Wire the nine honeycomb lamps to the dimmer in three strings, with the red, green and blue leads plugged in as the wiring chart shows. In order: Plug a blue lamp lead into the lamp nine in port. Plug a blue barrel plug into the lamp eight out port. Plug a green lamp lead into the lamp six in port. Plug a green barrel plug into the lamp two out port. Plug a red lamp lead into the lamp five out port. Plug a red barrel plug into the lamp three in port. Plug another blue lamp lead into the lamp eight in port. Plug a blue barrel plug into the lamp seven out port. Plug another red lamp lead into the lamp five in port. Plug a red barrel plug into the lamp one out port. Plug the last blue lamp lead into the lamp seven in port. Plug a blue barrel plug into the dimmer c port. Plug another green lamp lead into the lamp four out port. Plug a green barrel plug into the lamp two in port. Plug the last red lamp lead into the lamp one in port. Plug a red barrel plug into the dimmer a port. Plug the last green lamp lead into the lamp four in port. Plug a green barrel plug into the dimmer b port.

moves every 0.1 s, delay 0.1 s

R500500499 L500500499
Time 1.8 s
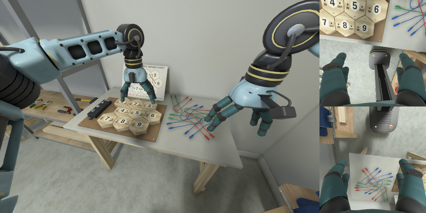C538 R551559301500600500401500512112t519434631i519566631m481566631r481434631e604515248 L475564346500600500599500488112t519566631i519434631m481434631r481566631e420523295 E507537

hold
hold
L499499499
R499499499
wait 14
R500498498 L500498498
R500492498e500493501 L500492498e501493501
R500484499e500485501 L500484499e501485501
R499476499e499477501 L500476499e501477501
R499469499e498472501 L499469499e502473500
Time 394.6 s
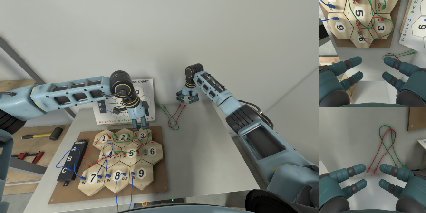C549 R541626371500600502400500508024t518480609i519520609m481520609r481480609e572579300 L480606319522598502491500600040t519528613i519472613m481472613r481528612e399550285 E495548

R494505496503500500500
R487511491506500500500
R478525485511499499500
R472538482516499499500
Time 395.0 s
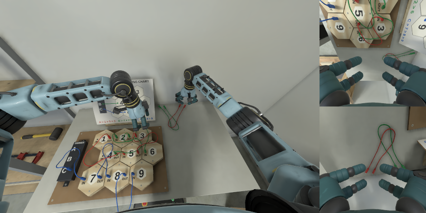C549 R538630369501600508400500508024t518480609i519520609m481520609r481480609e574582298 L480606319522598502491500600040t519528613i519472613m481472613r481528612e399550284 E495548

R472550482519498499500
R477555485519498500500
R485548489516498500500
R492537493512499500500
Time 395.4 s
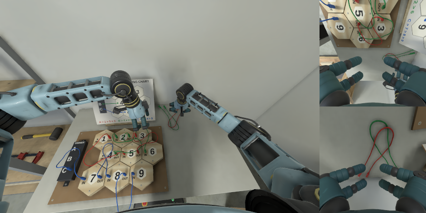C549 R530645365502597526400501506024t518480609i519520609m481520609r481480609e577591292 L480606319522598502491500600040t519528613i519472613m481472613r481528612e399550285 E495548

R497522496
hold
hold
hold
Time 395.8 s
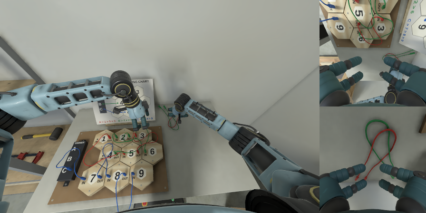C549 R529652364502594534400500506024t518480609i519520609m481520609r481480609e578596288 L480606319522598502491500600040t519528613i519472613m481472613r481528612e399550285 E495548

hold
R501508500501500500500
R501517500
R500529499
R500535499
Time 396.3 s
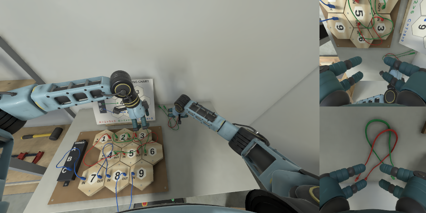C549 R529656365502594534400500506024t518480609i519520609m481520609r481480609e577597287 L480606319522598502491500600040t519528613i519472613m481472613r481528612e399550285 E495548

R500535499
R500530499t500505500i500495500m500495500r500505500
R500521499
R500513499t500505500i500495500m500495500r500505500
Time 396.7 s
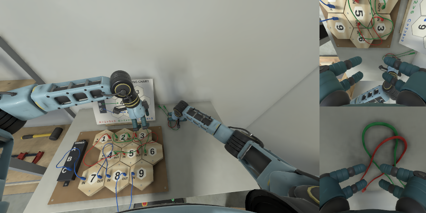C549 R529666365502594534400500506022t518481609i519519609m481519609r481481609e574599286 L480606319522598502491500600040t519528613i519472613m481472613r481528612e399550285 E495548

Rt500505500i500495500m500495500r500505500
R500503498t500505500i500495500m500495500r500505500
Rt500505500m500495500r500505500
Rt500504501i500496501m500495500r500505500
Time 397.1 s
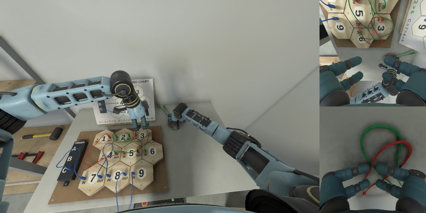C549 R529669365502594534400500505008t518488608i519513608m481513609r481487609e573600287 L480606319522598502491500600040t519528613i519472613m481472613r481528612e399550285 E495548

Rt500504501i500496501m500495500r500505500
Rt500504501i500496501m500495500r500505500
Rt500504501i500496501m500495500r500505500
Rt500504501i500496501m500495500r500505500
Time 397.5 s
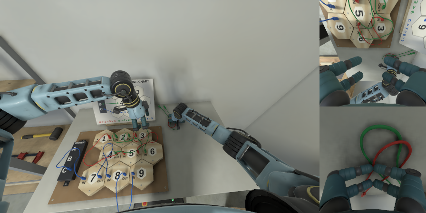C549 R529669365502594534400500505000t518494609i519508608m481507609r481493609e573600287 L480606319522598502491500600040t519528613i519472613m481472613r481528612e399550285 E495548

Rt500501501i500498501m500495500r500506500
R503501497i500500501m500496499r500504499
R512502482t500504497i500494496m500492493r500508493
R522502464t500508493i500488491m500487487r500513487
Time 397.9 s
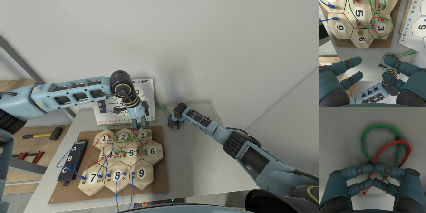C549 R529669365502594534400500506000t518494610i519508609m481506612r481494612e575600286 L480606319522598502491500600040t519528613i519472613m481472613r481528612e399550285 E495548

R530502450t500511491i500485487m500483483r500516483
R534501444t500510492i500485488m500484485r500516485
R535501443t500509493i500486489
R534501443r500515486
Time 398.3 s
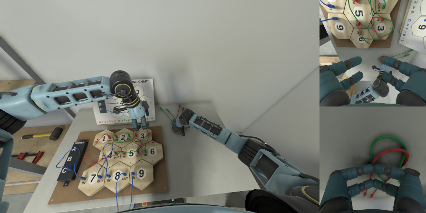C549 R537669351502594535400500506000t518496608i519507608m481505610r481495610e587601277 L480606319522597502491500600040t519528613i519472613m481472613r481528612e399550285 E495548

R534502444
R533502443e543478467
R534502443
R534502442
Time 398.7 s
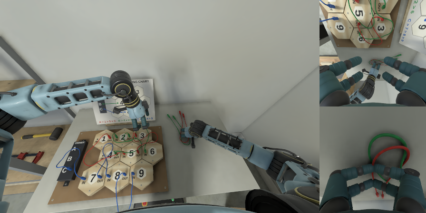C549 R548669333502594535400500506000t519496608i519507608m481505610r481495610e602597265 L480606319522597502491500600040t519528613i519472613m481472613r481528612e399550285 E495548

R534502442
R533502444
R527502453
R520502465m500485486
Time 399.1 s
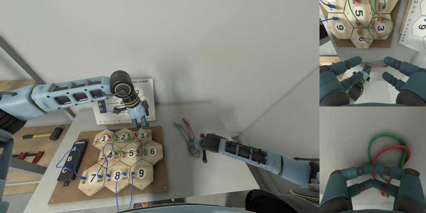C549 R560669313502594535400500506000t519496608i519507608m481505610r481495610e616583253 L480606319522597502491500600040t519528613i519472613m481472613r481528612e399550285 E495548

R512502479t500503496i500492493m500491491r500508491
R506502489t500493500i500503499m500504497r500495497
Rt500487501i500512501m500514499r500486499
Rt500486502i500514502m500514500r500486500
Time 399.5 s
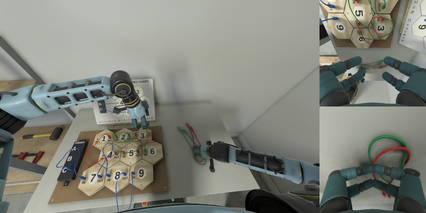C549 R564670307502594534400500506000t519494607i519507607m481506608r481494609e618580251 L480606319522598502491500600040t519528613i519472613m481472613r481528612e399550285 E495548

Rt500486503i500514503m500511501
Rt500488503i500511503
Rt500491502i500509502
R501502499t500493502i500507502
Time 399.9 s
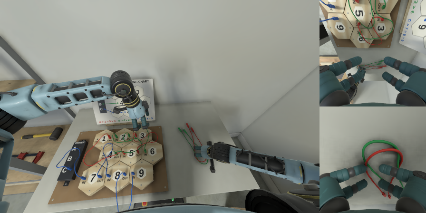C549 R564669306502594534400500506025t518479608i519520608m481520609r481480609e619579252 L480606319522598502491500600040t519528613i519472613m481472613r481528612e399550285 E495548

Rt500496502i500504502m500499500r500501500
Rt500503499i500495499m500494497r500505497
R501501499t500508497i500489495m500489494r500511494
R501499499t500511495i500484492m500486491r500514491
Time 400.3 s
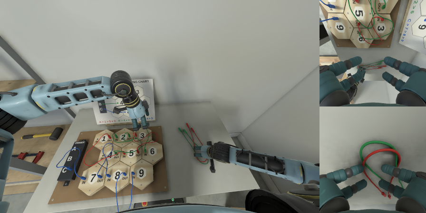C549 R564669306502594534400500506029t518477608i519522608m481519608r481481608e619579251 L480606319522598502491500600040t519528613i519472613m481472613r481528612e399550285 E495548

R500494499t500509496i500489494m500491494r500510494
R499485499t500497502i500507505m500510505r500491505
R499471499
R499460498m500511506
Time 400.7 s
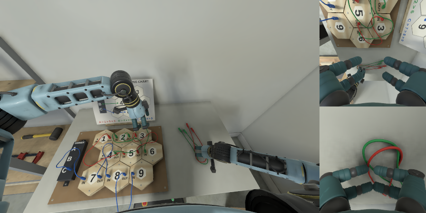C549 R564667306502594534400500506014t518483607i519513605m481512605r481488605e619576251 L480606319522598502491500600040t519528613i519472613m481472613r481528612e399550285 E495548

R500454499
R500456498
R499469499
hold
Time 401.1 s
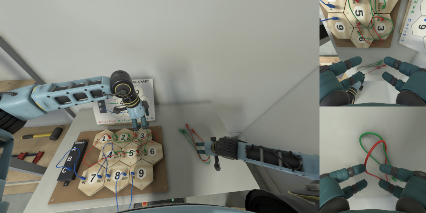C549 R564654306502594535400500506024t518480609i519520609m481520609r481481608e622569251 L480606319522598502491500600040t519528613i519472613m481472613r481528612e399550285 E495548

hold
R500498499
hold
R500499499
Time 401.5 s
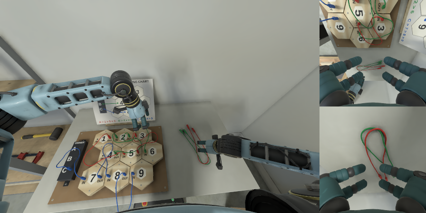C549 R564650306502594534400500506024t518480609i519520609m481520609r481481609e622566251 L480606319522598502491500600040t519528613i519472613m481472613r481528612e399550285 E495548

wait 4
R499499500
hold
hold
hold
R497497509499498500500
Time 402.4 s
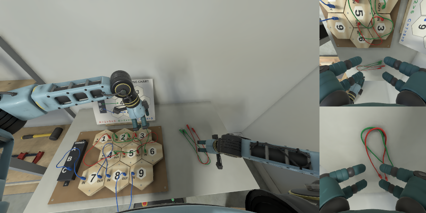C549 R564650306502594534400500506024t518480609i519520609m481520609r481481609e622566251 L480606319522598502491500600040t519528613i519472613m481472613r481528612e399550285 E495548

R494494521498497499500
R490489540495494498500
R487485557493491497500
R484485568490487497500
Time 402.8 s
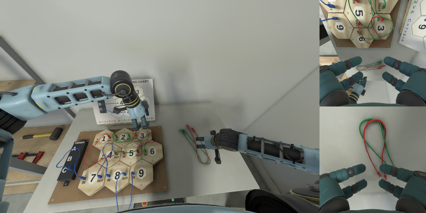C549 R562648315502595531400502501024t518480609i519520609m481520609r481481609e619574256 L480606319522598502491500600040t519528613i519472613m481472613r481528612e399550285 E495548

R482489573488484498500
R482501571485480498500
R483513565483477498500
R486522546484478498500
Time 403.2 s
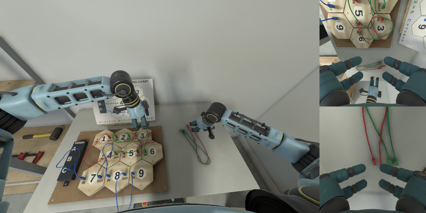C549 R558646336500598519401503485024t518480609i519520609m481520609r481481609e609585269 L480606319522598502491500600040t519528613i519472613m481472613r481528612e399550285 E495548

R491525527488482499500
R496519511493489499500
hold
hold
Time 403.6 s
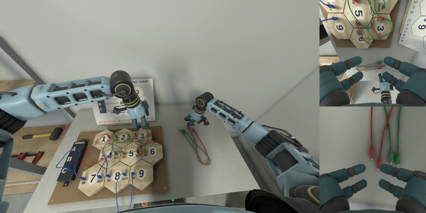C549 R555654348499600501407499463024t518480609i519520609m481520609r481481609e595590281 L480606319522598502491500600040t519528613i519472613m481472613r481528612e399550284 E495548

hold
hold
hold
R504509490
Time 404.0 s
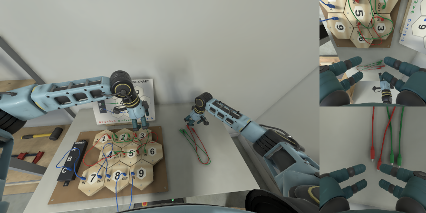C549 R555654348499600501407500462024t518480609i519520609m481520609r481481609e594590282 L480606319522598502491500600040t519528613i519472613m481472613r481528612e399550285 E495548

R507518481
R510530474
R511536474
R508535481
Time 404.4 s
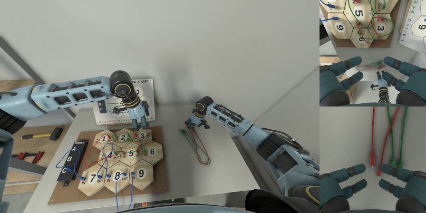C549 R556659343499600502407500462024t518480609i519520609m481520609r481481609e597591278 L480606319522598502491500600040t519528613i519472613m481472613r481528612e399550285 E495548

R504529489t500505500i500495500m500495500r500504500
R501521495
R500514498t500505500m500495500r500504500
R500507499t500505500i500495500m500495500r500504500
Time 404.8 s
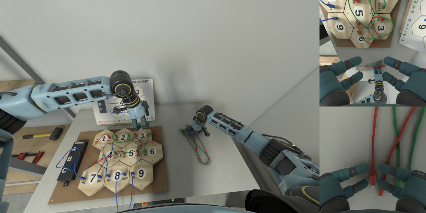C549 R558670339499600501407500462017t518483609i519517609m481517609r481483609e597594275 L480606319522598502491500600040t519528613i519472613m481472613r481528612e399550285 E495548

R500503499501500500500t500504501i500496501m500495501r500504501
Rt500504501i500496501m500495501r500504501
Rt500504501i500496501m500495500r500505500
Rt500504501i500496501m500501500r500499500
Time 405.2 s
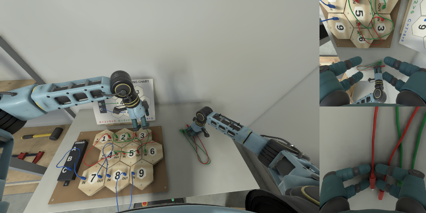C549 R559671339499600502407500462007t518489608i519512608m481512609r481487609e597595275 L480606319522598502491500600040t519528613i519472613m481472613r481528612e399550285 E495548

Rt500504501i500496501
Rt500504501i500496501
R500502498t501504501i500496501
R501501494t501500501i500497500
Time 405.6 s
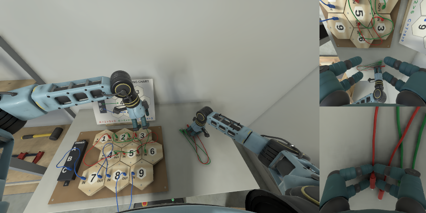C549 R559671339499600502407500462000t518494608i519508609m481513609r481486609e597594275 L480606319522598502491500600040t519528613i519472613m481472613r481528612e399550285 E495548

R503500489t501501499i500497498m500496498r500504498
R507500481t501503498i500494496m500494497r500507497
R509499476t500505496i500493494m500492495r500508495
R510500474i500493495
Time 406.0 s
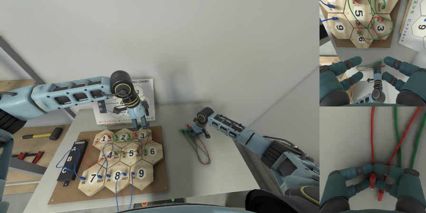C549 R560671336499600502407500462000t519494609i519507609m481511609r481488609e600594273 L480606319522598502491500600040t519528613i519472613m481472613r481528612e399550285 E495548

R509500475t500504497
R507501481t500500499i500498497m500497498r500503498
R504501488t500492500i500506499m500504499r500496499
Rt500487501i500512501m500509501r500492501
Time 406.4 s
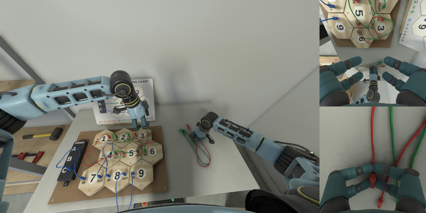C549 R563671328499600502407500462000t519493608i519508608m481511608r481488608e605591267 L480606319522598502491500600040t519528613i519472613m481472613r481528612e399550285 E495548

Rt500487501i500513501m500509501r500492501
Rt500489501i500511501m500507501
Rt500492501i500509501m500503500
Rm500502500
